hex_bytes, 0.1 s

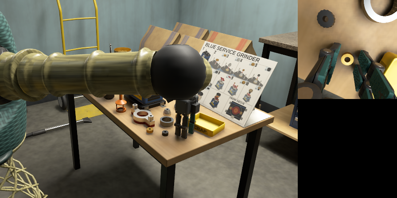R 155 589 1003, 0 100 0, 64 0 76, 36. Base. Camera 611, 1 41 91, 100 -2 0

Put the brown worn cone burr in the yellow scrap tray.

8077FD7BE800800800AE4800800800
